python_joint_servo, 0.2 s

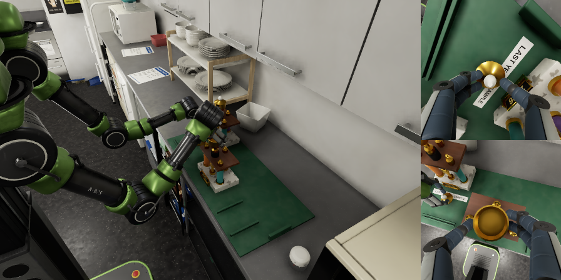R joints -14 24 105 43 -100 92, 626 0 1229, 46 16 -87, 35 -94 1, 54, tips 0 -37 145, 12 33 147, -12 35 147. L joints -1 24 78 -19 -66 -149, 675 247 1046, 0 0 -100, 89 46 0, 30, tips 0 24 145, 12 -23 146, -12 -22 146. Torso joints 827. Base. Camera 241 -701 1856, 36 70 -62, 89 -46 -1
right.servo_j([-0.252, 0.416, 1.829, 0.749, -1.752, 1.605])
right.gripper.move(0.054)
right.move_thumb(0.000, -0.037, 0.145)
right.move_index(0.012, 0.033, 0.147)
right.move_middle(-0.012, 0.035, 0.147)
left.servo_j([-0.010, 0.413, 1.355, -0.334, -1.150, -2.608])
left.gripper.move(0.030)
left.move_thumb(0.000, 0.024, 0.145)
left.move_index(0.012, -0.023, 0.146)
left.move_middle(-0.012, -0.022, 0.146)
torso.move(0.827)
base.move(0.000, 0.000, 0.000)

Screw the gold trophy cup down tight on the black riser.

right.servo_j([-0.430, 0.369, 1.902, 0.220, -1.457, 2.173])
right.gripper.move(0.039)
right.move_thumb(0.000, -0.031, 0.144)
right.move_index(0.012, 0.030, 0.146)
right.move_middle(-0.012, 0.030, 0.146)
left.servo_j([-0.010, 0.415, 1.351, -0.334, -1.148, -2.608])
left.move_middle(-0.012, -0.023, 0.146)
